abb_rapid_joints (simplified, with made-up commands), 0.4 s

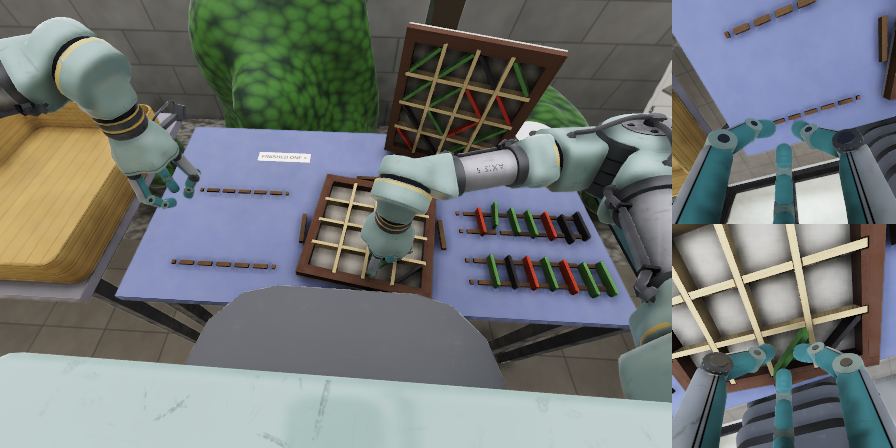R joints 81 25 -101 124 -138 99 35, 363 -66 59, 2 1 -100, -81 -59 -3, 24, tips 0 -20 147, 17 10 147, -18 10 147. L joints 98 65 -98 119 -121 106 -58, 414 328 175, 0 0 -100, 21 -98 0, 21, tips 0 18 147, 17 -9 147, -16 -9 147. Torso joints 378. Base. Camera 95 7 599, 54 4 -84, 7 -100 0
T_ROB_R: MoveAbsJ [80.8,25.2,-101.1,124.5,-137.5,98.6,34.9], v10, fine, tool0;
T_ROB_R: g_MoveTo 24.1;
T_ROB_R: Set_thumb [0.0,-19.9,146.6];
T_ROB_R: Set_index [17.2,10.5,146.8];
T_ROB_R: Set_middle [-17.6,9.9,146.8];
T_ROB_L: MoveAbsJ [98.2,64.7,-98.2,118.8,-120.8,106.0,-57.7], v10, fine, tool0;
T_ROB_L: g_MoveTo 20.9;
T_ROB_L: Set_thumb [0.0,18.1,147.0];
T_ROB_L: Set_index [16.7,-9.2,147.2];
T_ROB_L: Set_middle [-15.8,-9.1,146.5];
Set_torso [377.9];
Set_base [0.0,0.0,0.0];

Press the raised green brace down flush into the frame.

T_ROB_R: MoveAbsJ [78.5,24.8,-102.5,122.4,-139.4,97.0,34.7], v40, fine, tool0;
T_ROB_R: Set_thumb [0.0,-19.7,146.6];
T_ROB_R: Set_index [17.0,10.5,146.9];
T_ROB_R: Set_middle [-17.6,9.7,146.9];
T_ROB_L: MoveAbsJ [98.2,64.5,-98.2,118.6,-120.8,106.0,-57.8], v10, fine, tool0;
T_ROB_L: g_MoveTo 20.5;
T_ROB_L: Set_index [16.3,-9.1,147.0];
T_ROB_L: Set_middle [-16.1,-9.1,146.6];
